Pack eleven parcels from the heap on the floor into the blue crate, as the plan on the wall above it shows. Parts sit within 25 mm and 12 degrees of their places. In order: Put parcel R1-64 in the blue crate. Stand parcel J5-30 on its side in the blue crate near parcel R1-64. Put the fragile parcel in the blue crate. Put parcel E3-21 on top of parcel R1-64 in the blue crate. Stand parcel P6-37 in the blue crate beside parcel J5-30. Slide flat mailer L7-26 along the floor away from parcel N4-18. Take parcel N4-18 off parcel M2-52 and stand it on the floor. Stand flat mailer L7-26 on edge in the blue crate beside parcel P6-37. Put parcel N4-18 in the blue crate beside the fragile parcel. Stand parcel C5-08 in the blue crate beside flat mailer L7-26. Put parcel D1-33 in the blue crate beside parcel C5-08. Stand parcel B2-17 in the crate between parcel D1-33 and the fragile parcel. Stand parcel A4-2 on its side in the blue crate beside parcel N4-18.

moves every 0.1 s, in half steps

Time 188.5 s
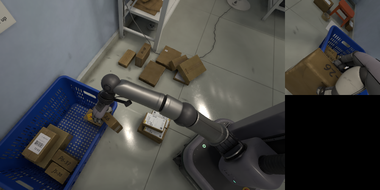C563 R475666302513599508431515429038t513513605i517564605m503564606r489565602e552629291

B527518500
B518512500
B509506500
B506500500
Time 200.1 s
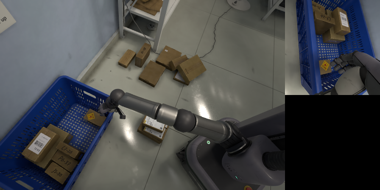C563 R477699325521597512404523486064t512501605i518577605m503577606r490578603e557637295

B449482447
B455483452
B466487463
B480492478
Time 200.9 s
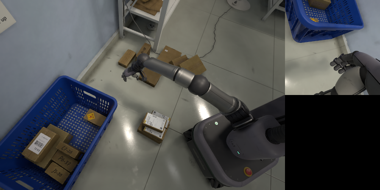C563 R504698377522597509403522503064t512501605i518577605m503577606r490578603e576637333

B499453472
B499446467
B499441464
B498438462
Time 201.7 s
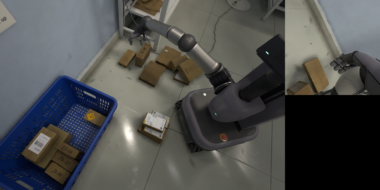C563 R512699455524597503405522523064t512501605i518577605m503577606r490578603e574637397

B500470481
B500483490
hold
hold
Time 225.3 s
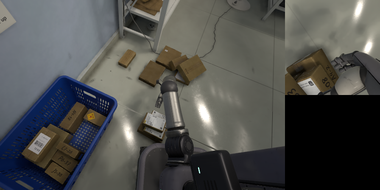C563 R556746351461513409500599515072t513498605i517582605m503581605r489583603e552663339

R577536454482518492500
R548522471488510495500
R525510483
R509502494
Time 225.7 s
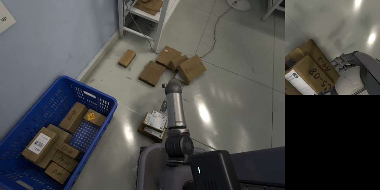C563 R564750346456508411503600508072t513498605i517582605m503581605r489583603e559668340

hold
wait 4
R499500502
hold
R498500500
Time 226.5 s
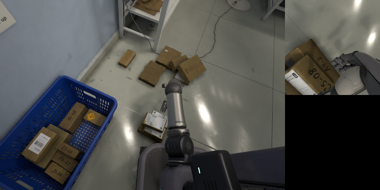C563 R564750347456508411503600508072t513498605i517582605m503581605r489583603e559668340

hold
hold
R491506480
R484512461500502498500
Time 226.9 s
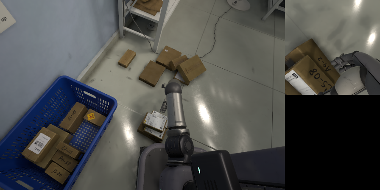C563 R563751345456508411503600508072t513498605i517582605m503581605r489583603e558668340

R476516446
R476514444
R476510446
R478506454
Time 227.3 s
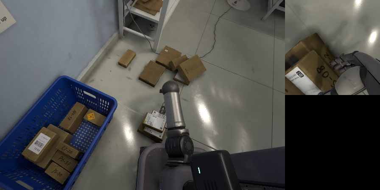C563 R559753336455508411504600507072t513498605i517582605m503581605r489583603e554665340

R484504469
hold
R496500493
hold
hold
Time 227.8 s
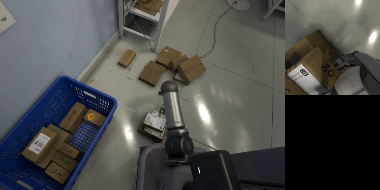C563 R558754334455509411504600508071t513498605i517582605m503581605r489583603e552664339

R500498498
Rt500504500i500494500m500495500r500496500
hold
Ri500494500r500496500
Rt500503499i500494500m500495500r500496500
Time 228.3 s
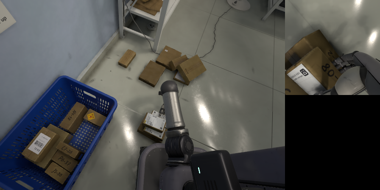C563 R558754334455509411504600508064t513501605i517576605m503579605r490578603e552664339

Rt500503499i500494500m500495500r500496500
Rt500504500i500494500m500495500r500496500
Rt500506500i500494500m500495500r500496500
Rt500506500i500494500m500495500r500496500
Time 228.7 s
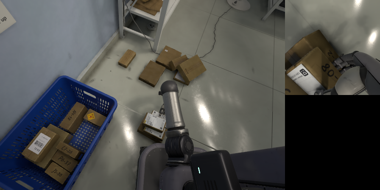C563 R558754334455509411504600508054t513506604i517573605m503574605r490573602e552664339

Rt500505500i500494500m500495500r500496500
Rt500499500m500495500r500495500
Ri500494500m500495500r500495500
Rm500495500r500495500
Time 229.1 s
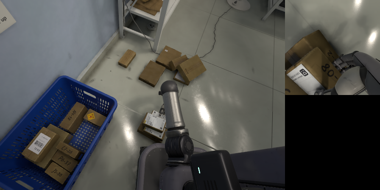C563 R558754334455509411504600508051t513506604i517570605m503569605r490569603e552664339

Ri500494500m500495500r500500499
Rm500501500
Ri500498500r500501500
Rt500508500i500497500m500498500r500499500
Rt500514500i500493500m500495500
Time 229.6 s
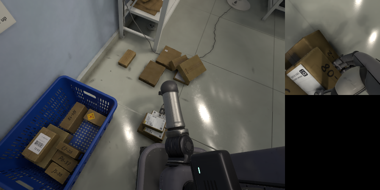C563 R558754333455509411504600508050t513506604i517568605m503569605r490569602e552664339

Rt501518498i500490499m500494499r500498500
Rr500497500
Ri500489499m500493499
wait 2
R511496520
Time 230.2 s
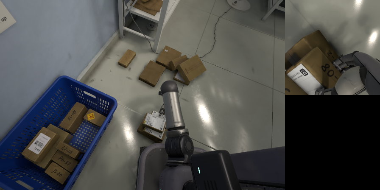C563 R558754333455508411504600508047t513508604i517567605m503568605r489568602e552664339

R520492538
R525488549503500497500
R524480546507500496500
R517464533515498492500
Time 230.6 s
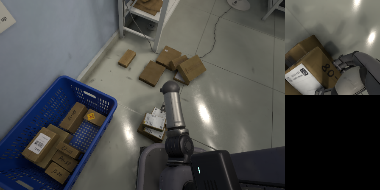C563 R561752340455510411505599509046t513509604i517567605m503568605r489568602e554665340

R512448522524498488500
R505436513531500484500
R502434510533500483500
R494454526521502493500
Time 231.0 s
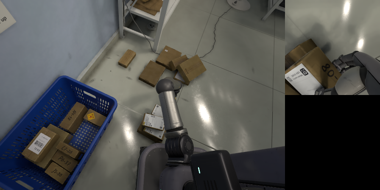C563 R562744343457527414512596524046t513509604i517567605m503568605r489568602e543657337

R484482543503502503500
R466512552485500514500
R447530553472500520500
R428530549469500522500
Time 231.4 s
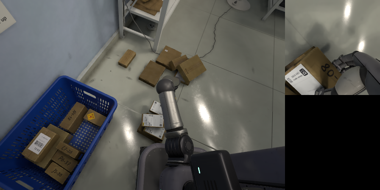C563 R558744350456522413508597521046t513509604i517567605m503568605r489568602e547660339

R411518547470502522500
R394494547478502518500
R386472547483502515500t499516499r500497500
R382450548
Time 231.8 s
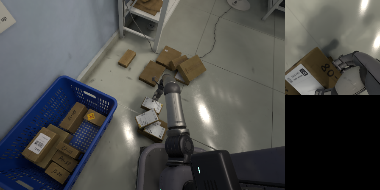C563 R541745358455504411497600506046t513508604i517567605m503568605r489568602e558669340

R384434546495502505500
R385420542
R388412537502500501500
R390404532504500499500
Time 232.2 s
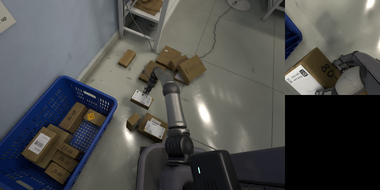C563 R523734365454502411495600504047t512508605i517567605m503567605r489568602e555669340

R393400525507498496500
R393396517509498494500t501517498m500495499
R394396513512498491500
R394396504514498488500
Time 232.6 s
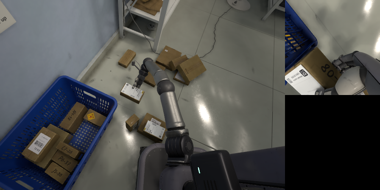C563 R505718369455507411498600509047t512508605i517567605m503568605r489568602e546662339

R392398497515496488500
R387400485519496485500
R384408476520496482500
R380420465524498480500
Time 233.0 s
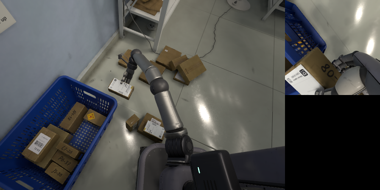C563 R487703367458520411506598519047t513508605i517567605m503568605r489568602e535653335

R377436453527498477500
R374456441530498474500
R373472431532498471500
R377488422534498471500
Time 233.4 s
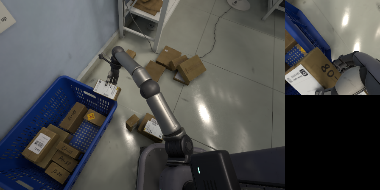C563 R467695359464540416519592535047t513508605i517567605m503568605r489568602e522645326

R381500415536500472500
R386510407537500474500
R392516400537500474500
R399520394537500476500
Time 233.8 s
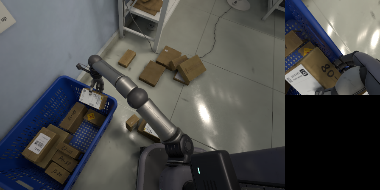C563 R448697345472561426533579552047t513508605i517567605m503568605r489568602e508642313

R405522388540500479500
R414524381541500481500
R423522375542500485500
R432518369542498487500
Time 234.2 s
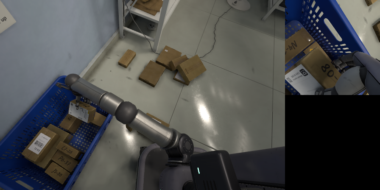C563 R433702326480579442541561568047t513508605i517567605m503567605r489568602e497642296

R441514364543498489500
R453510363544498493500
R464506365542498495500
R478500382537498499500
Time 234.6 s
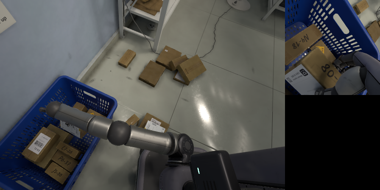C563 R425705305485591462542540581047t513508605i517567605m503567605r489568602e492642276

R487496406529498501500
R495496441519498501500
R498496469
hold
